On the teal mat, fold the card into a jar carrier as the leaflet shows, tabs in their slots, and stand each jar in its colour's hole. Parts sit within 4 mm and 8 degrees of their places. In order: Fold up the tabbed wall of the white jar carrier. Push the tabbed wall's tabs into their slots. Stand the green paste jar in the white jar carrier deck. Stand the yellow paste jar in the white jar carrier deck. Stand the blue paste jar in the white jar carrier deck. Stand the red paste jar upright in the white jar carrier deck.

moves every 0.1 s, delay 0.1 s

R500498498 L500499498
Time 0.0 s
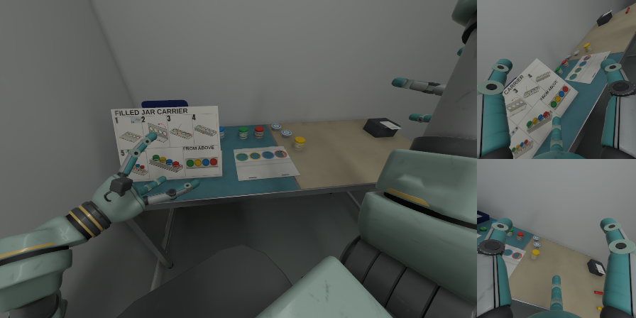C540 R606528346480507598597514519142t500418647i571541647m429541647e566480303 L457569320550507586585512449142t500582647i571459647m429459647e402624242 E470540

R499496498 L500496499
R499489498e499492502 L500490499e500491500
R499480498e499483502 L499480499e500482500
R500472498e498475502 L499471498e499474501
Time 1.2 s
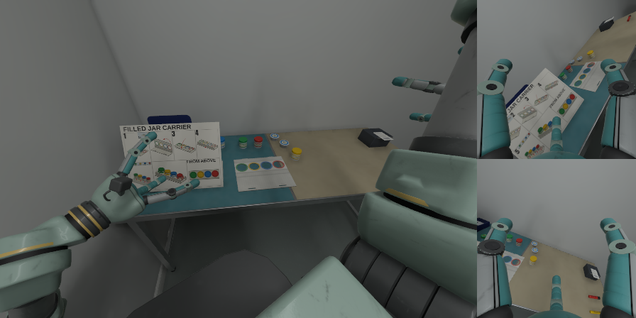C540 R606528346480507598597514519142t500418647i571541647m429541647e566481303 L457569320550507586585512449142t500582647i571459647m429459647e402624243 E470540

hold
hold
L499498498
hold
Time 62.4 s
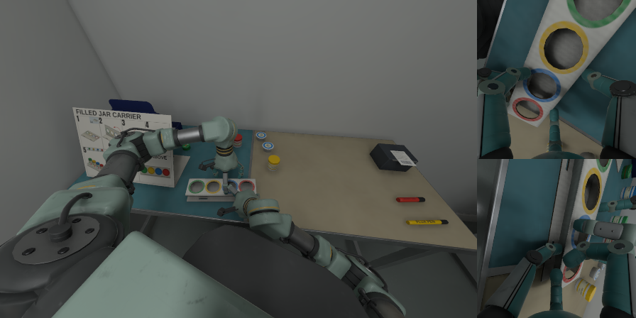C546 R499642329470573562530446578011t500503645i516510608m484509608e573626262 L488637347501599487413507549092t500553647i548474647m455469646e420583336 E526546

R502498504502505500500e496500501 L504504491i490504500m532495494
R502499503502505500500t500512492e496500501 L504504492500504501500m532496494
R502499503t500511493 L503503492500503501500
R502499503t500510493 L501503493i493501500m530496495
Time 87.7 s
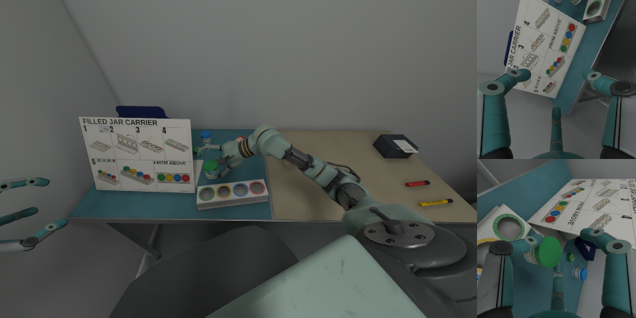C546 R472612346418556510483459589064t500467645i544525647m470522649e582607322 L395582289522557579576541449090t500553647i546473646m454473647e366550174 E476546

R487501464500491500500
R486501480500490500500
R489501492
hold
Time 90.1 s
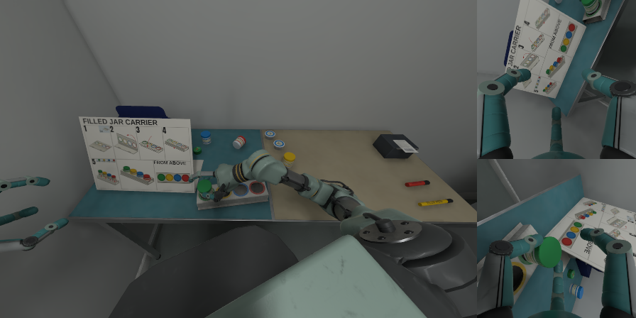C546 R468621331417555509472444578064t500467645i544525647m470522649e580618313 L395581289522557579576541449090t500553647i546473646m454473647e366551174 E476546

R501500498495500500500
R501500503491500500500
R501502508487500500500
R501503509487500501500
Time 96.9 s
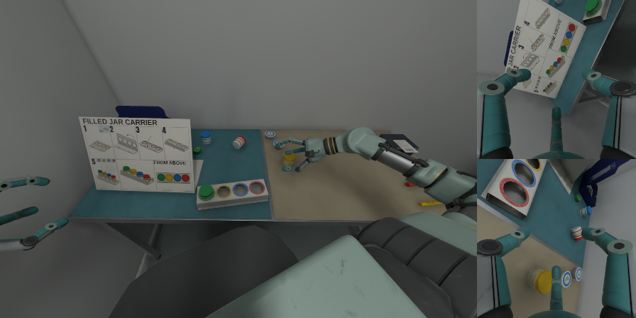C546 R546615363422555528503459591090t500445647i545526647m455526647e630580286 L395581289522557579575541449090t500553647i546473646m454473647e365551174 E476546

R552505522500508499500t500505500
R539505516500506499500i499499500m500499500
R528503511500505500500i502501500m498501500
R516501505
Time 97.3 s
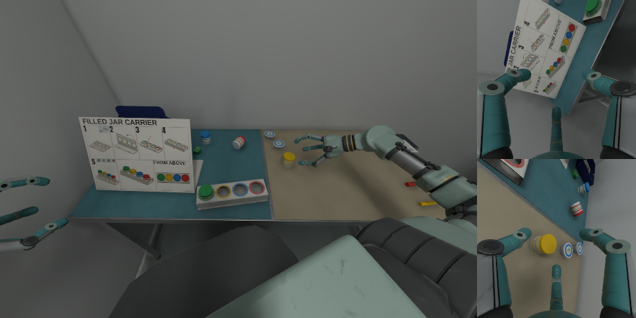C546 R568617373426556537513459590084t500448647i542524647m458525647e630583283 L394581289522557579575541449090t500553647i546473646m454473647e365551174 E476546

hold
hold
hold
hold
hold
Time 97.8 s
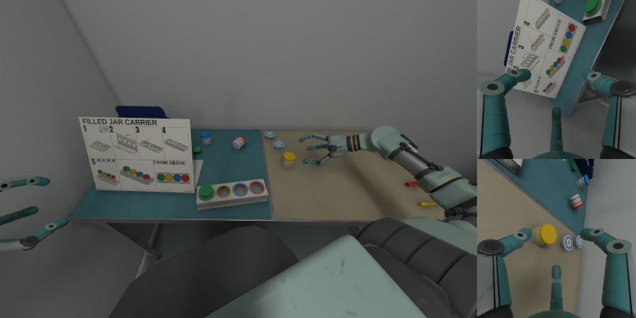C546 R572618374426556539516459590086t500448647i544525647m456525647e630584283 L394581289522557579575541449090t500553647i546473646m454473647e365551174 E476546

hold
R499498499
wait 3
R494505502
R488511505
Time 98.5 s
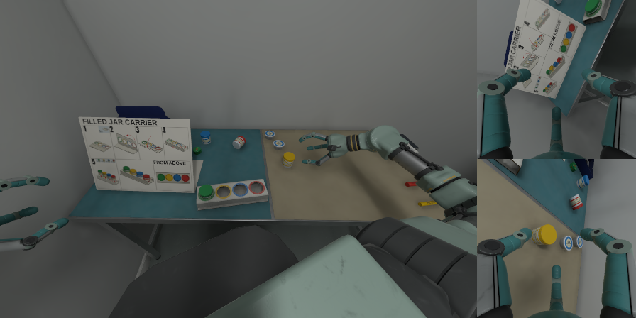C546 R572618374426556539516459590086t500448647i544525647m456525647e630584283 L394581289522557579575541449090t500553647i546473646m454473647e365551174 E476546

R481517508
R478519510
R477520511
R478518510
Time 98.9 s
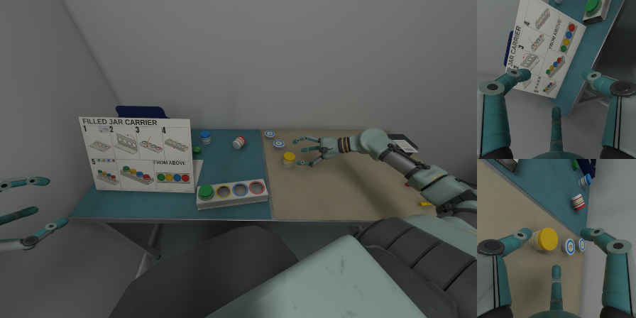C546 R567622376426556538516459590086t500448647i544525647m456525647e628585287 L394581289522557579575541449090t500553647i546473646m454473647e365551174 E476546

R481515508
R486511506
R492506503
R496502501
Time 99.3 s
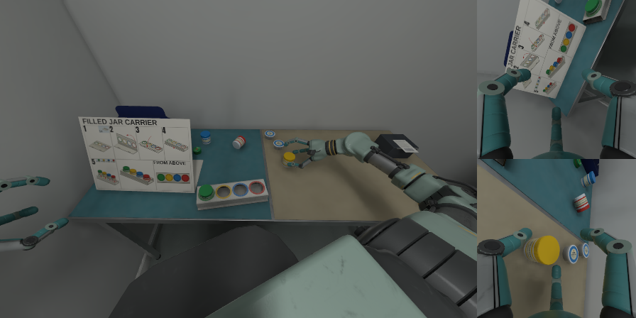C546 R559629380426556538516459590086t500448647i544525647m456525647e625588291 L395581289522558579575541449090t500553647i546473646m454473647e365551174 E476546

hold
R500499499
hold
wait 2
Rt500518499m511494500
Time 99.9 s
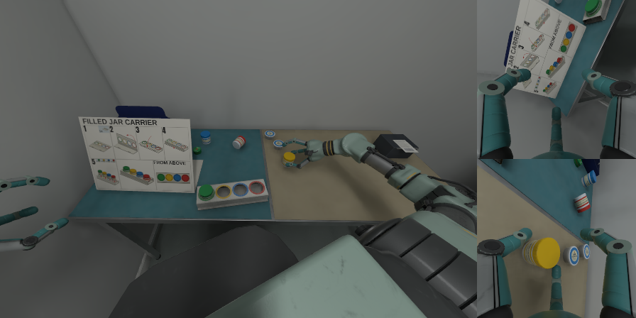C546 R558630381426556539516459590086t500448647i544525647m456525647e624589292 L395581289522557579575541449090t500553647i546473646m454473647e365551174 E476546

Rm509495501
Rm509495501
Rt500504500m509495501
Rm509494500
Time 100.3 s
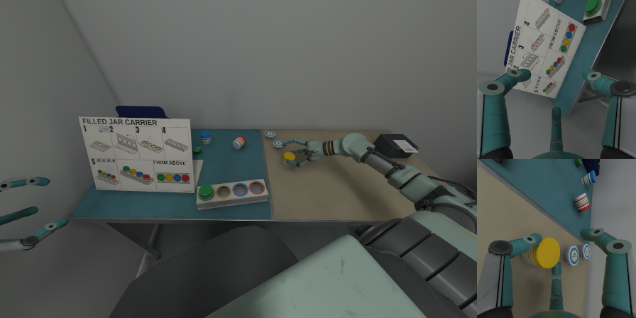C546 R558630381426556539516459590068t500465646i544525647m465520648e624589292 L395581289522557579575541449090t500553647i546473646m454473647e365551174 E476546

Rt500502500m510493499
Rt500504500
Rt500506500
Rt500509499
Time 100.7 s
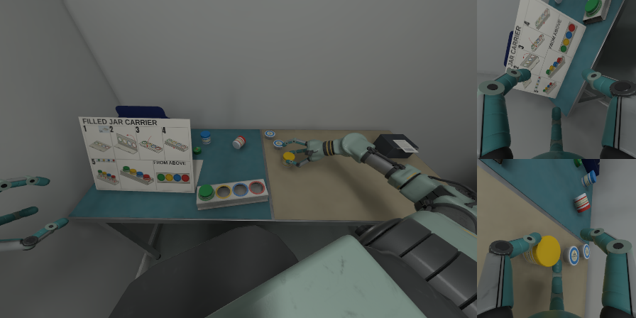C546 R558630381426556538516459590066t500464647i544525647m470519649e624589292 L395581289522557579575541449090t500553647i546473646m454473647e365551174 E476546

Rt500510498
Rt500510496
hold
hold
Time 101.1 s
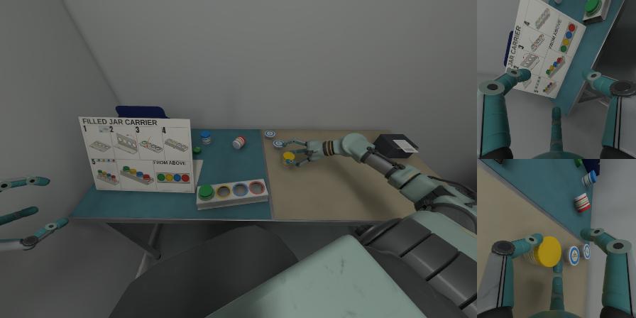C546 R558630381426556538516459590065t500467647i544525647m469521649e624589292 L395581289522557579575541449090t500553647i546473646m454473647e365551174 E476546

hold
hold
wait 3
R500487498
R498475497
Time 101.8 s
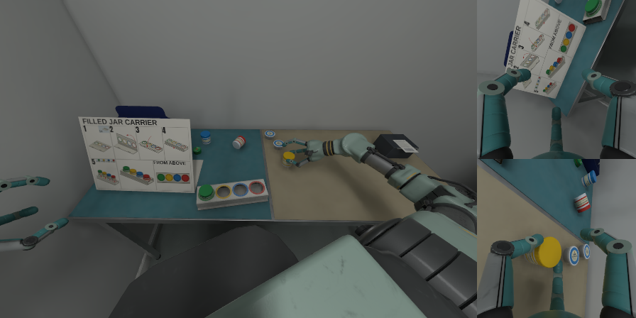C546 R558630381426556538516459590064t500468646i544525647m468522649e624589292 L395581289522557579575541449090t500553647i546473646m454473647e365551174 E476546

R494460495500499500500
R488455491500497500500
R474459484500495500500
R460469476500492500500
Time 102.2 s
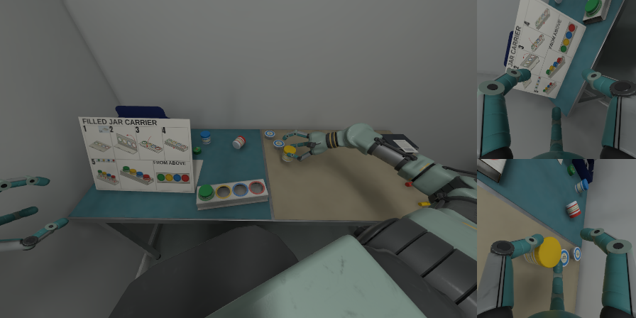C546 R556617379426556537514459590064t500468646i544525647m468522649e627581293 L395581289522557579575541449090t500553647i546473646m454473647e365551174 E476546

R449482469500490500500
R444491466500489500500
R443497464500489500500
R442498464500489500500
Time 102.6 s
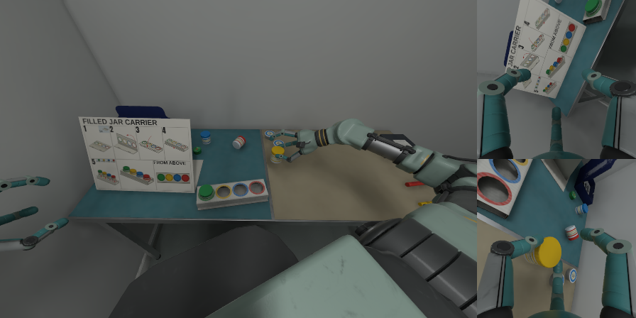C546 R538612369422556528503459591064t500468646i544525647m468522649e627574296 L395581289522557579575541449090t500553647i546473646m454473647e365551174 E476546

R442498464500489501500
R441498465500489501500
R442498466500489500500
R443498466500489500500
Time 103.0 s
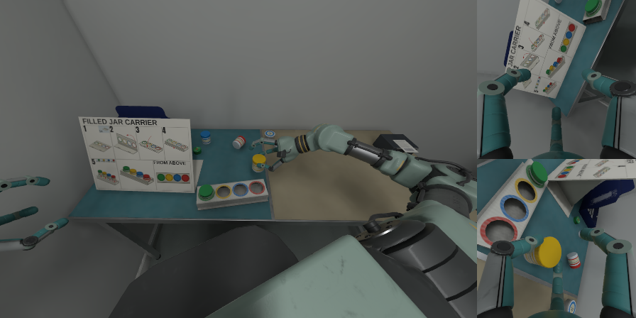C546 R517612356419556518491459591064t500468646i544525647m468522649e622581302 L395581289522558579575541449090t500553647i546473646m454473647e365551174 E476546

R445498467501489500500
R447499468500490501500e461534523
R450499470500490501500e459532522
R454500472500491500500
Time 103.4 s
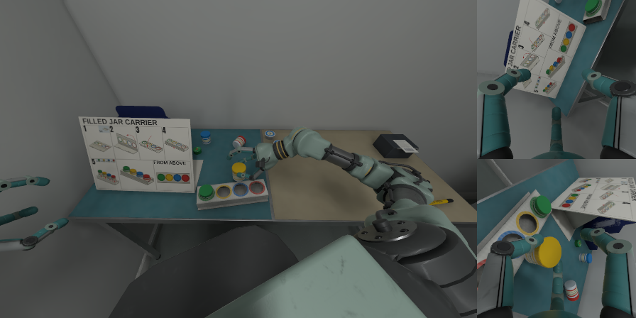C546 R497612344417556507480459589064t500468646i544525647m468522649e610593310 L395581289522557579576541449090t500553647i546473646m454473647e365551174 E476546

R463500477501493500500
R472500483500495500500
R484499489
hold
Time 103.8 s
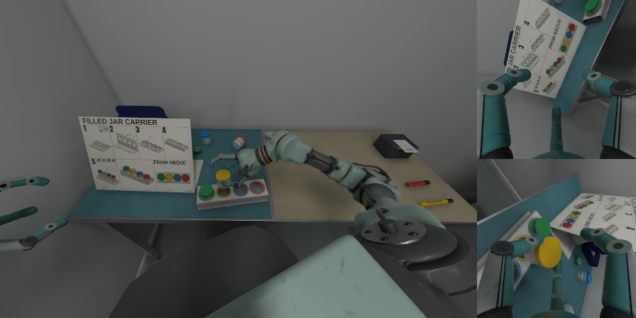C546 R485612337417556500472459587064t500468646i544525647m468522649e598601316 L395581289522557579576541449090t500553647i546473646m454473647e365551174 E476546

hold
hold
hold
hold
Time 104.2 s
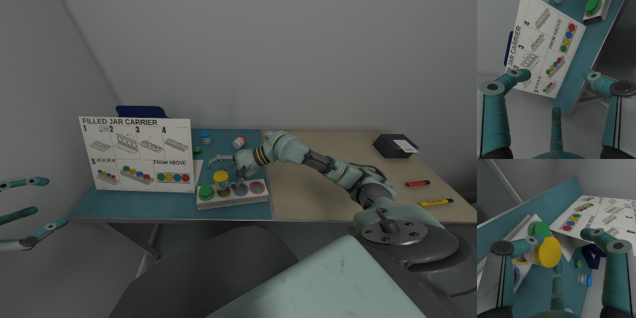C546 R483612336417556500472459587064t500468646i544525647m468522649e596602317 L395581289522557579576541449090t500553647i546473646m454473647e365550174 E476546

R501499500
R502500500
hold
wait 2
R502504497504500500500
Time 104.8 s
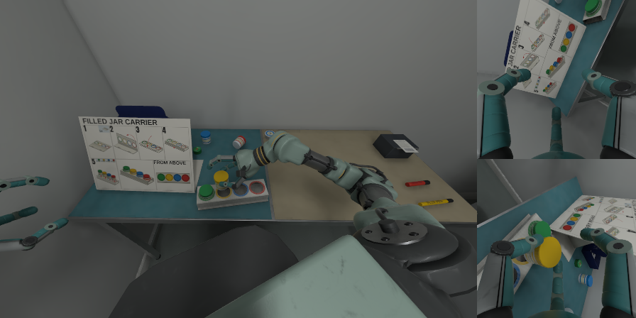C546 R484612336417556500472459587064t500468646i544525647m468522649e597602317 L395581289522557579576541449090t500553647i546473646m454473647e365551174 E476546

R502509494507500500500
R503513492510500500500
R503514491510500500500
R503513492510500500500
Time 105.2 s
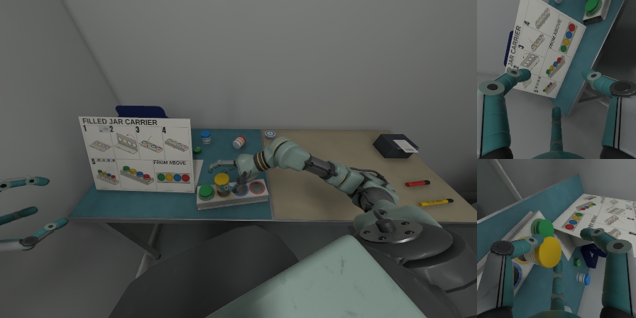C546 R484616335417556504472452583064t500468646i544525647m468522649e598604314 L395581289522557579576541449090t500553647i546473646m454473647e365551174 E476546

R503512493508500500500
R502510496
R501508497
R501505496501500500500
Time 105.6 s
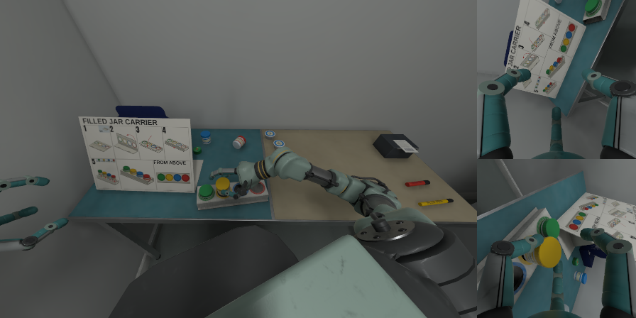C546 R485621333417555509472445579064t500468646i544525647m468522649e599607310 L395581289522557579576541449090t500553647i546473646m454473647e365551174 E476546

R501501494500500500500
R501500498496500500500
R501500503491500500500
R501502508487500500500
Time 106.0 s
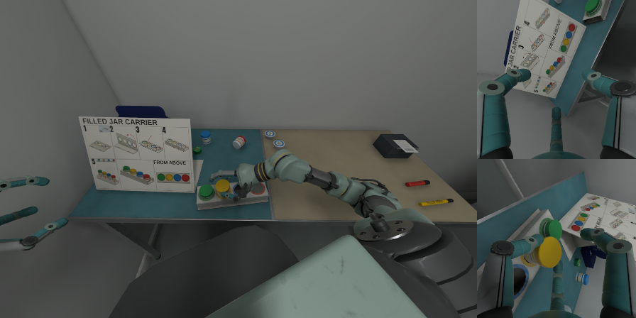C546 R485622332417555508472447580064t500468646i544525647m469522649e599608309 L395581289522557579576541449090t500553647i546473646m454473647e365551174 E476546

R501503509486500500500e496497507
R501505507490500500500
R501507504
R501509501
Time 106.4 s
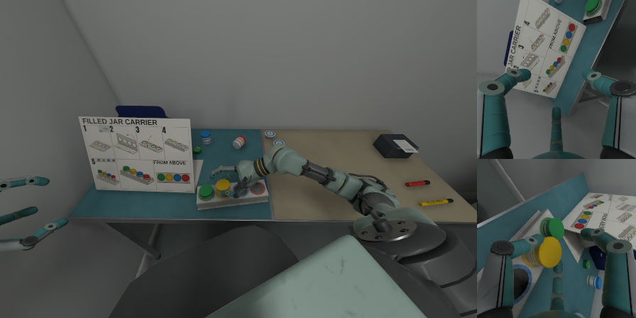C546 R485623334417556500472458586064t500468646i544525647m469522649e598607311 L395581289522557579576541449090t500553647i546473646m454473647e365551174 E476546

R501511500
R501510500
R501509500
R501506499
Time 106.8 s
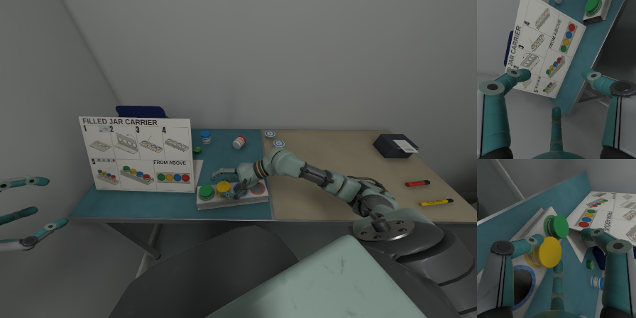C546 R485628335417556500472459587064t500468646i544525647m469522649e598608310 L395581289522557579576541449090t500553647i546473646m454473647e365551174 E476546

R501503499
R501501499
hold
hold
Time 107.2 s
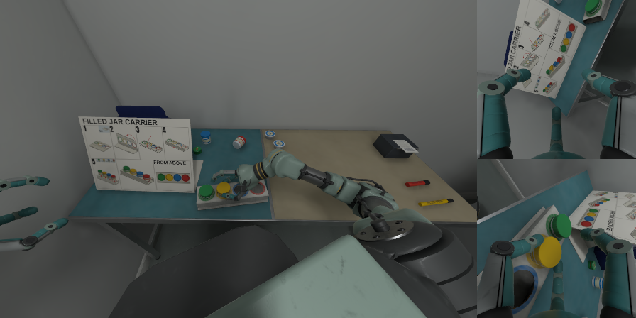C546 R485629335417556500472459587064t500468646i544525647m469522649e598609309 L395581289522557579576541449090t500553647i546473646m454473647e365551174 E476546

hold
Rt500484500m489506500
Rm488507500
Rt500483500m488508500
Rt500493500m495502499
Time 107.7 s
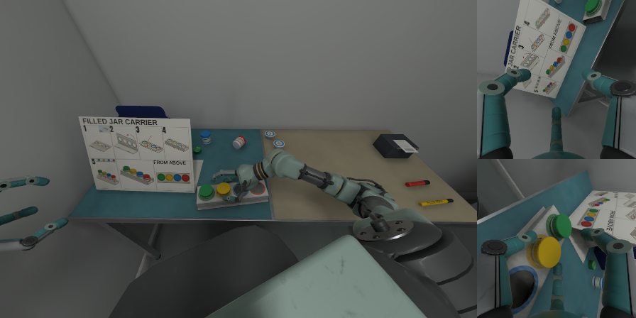C546 R485629335417556500472459587077t500457646i544525647m462525649e598609309 L395581289522557579576541449090t500553647i546473646m454473647e365551174 E476546

Rt500500501m501497498
Rm502496498
Rt500503500m502497498
hold
Rt500501500
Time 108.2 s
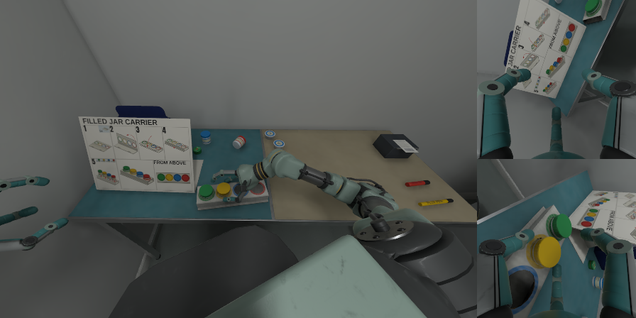C546 R485629335417556500472459587081t500452647i544525647m459525647e598609309 L395581289522557579576541449090t500553647i546473646m454473647e365551174 E476546

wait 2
R503489499
R507477500
R518464502500501500500
R525459508500503500500
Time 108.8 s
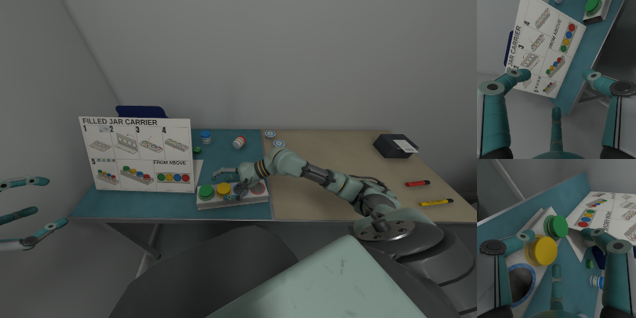C546 R486625335417556500472459587080t500453647i544525647m460524647e599607310 L395581289522557579576541449090t500553647i546473646m454473647e365551174 E476546

R517466527500509500500
R501477548500515501500
R485488563500519501500e468510520
R477495564501520500500
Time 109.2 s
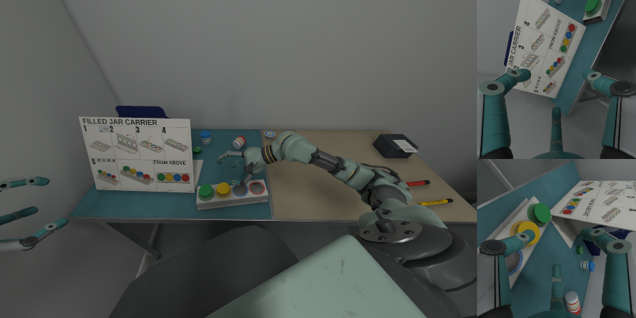C546 R490614347418556510483459590080t500453647i544525647m460524647e602599314 L395581289522557579575541449090t500553647i546473646m454473647e365551174 E476546

R482498545501514500500
R491499522
hold
R501499499500501500500
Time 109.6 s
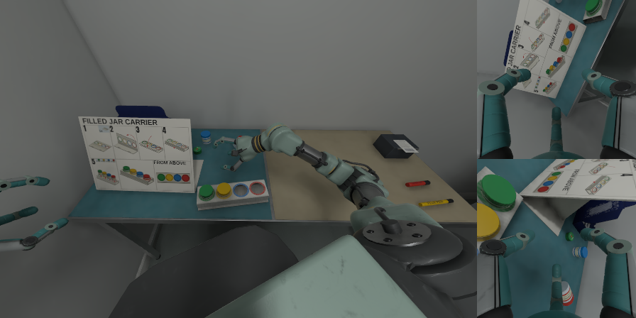C546 R485614361420556522496459591080t500453647i544525647m460524647e593603319 L395581289522557579576541449090t500553647i546473646m454473647e366551174 E476546

hold
hold
R501499500t500495500i501501500m495502500
Rt500486500i508505500m488506500
